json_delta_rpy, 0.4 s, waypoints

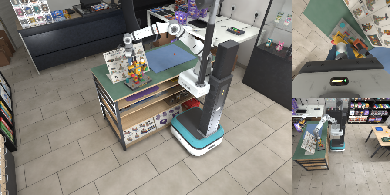R 372 581 249, 0 0 -100, 80 -60 0, 31. Base. Camera -994 1189 1120, 66 -36 -65, -51 -86 -4

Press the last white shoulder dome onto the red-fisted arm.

{"arm": {"position": {"x": -0.1, "y": -0.9, "z": -1.4}, "rotation": {"roll": 0.1, "pitch": 0.0, "yaw": 0.0}, "grip": 0.00}, "base": {"forward": -0.1, "left": 0.1, "turn_left": 0.0}}
